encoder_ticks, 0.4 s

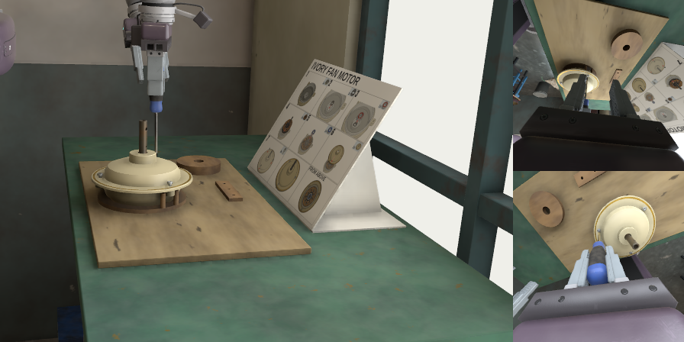R joints -37 28 33 80 0 38 -129, 400 73 1030, 0 1 -100, -24 -97 -1, 27. L joints 23 4 73 65 35 50 -139, 418 233 1029, 8 -44 -89, 100 0 9, 42. Torso joints 837. Base. Camera 199 -1208 1238, 29 92 -27, 96 -29 6
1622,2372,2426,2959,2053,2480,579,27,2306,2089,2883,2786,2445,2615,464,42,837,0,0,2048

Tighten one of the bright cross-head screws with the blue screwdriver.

1623,2389,2428,2949,2052,2471,757,0,2306,2090,2883,2785,2445,2615,465,42,838,0,0,2048
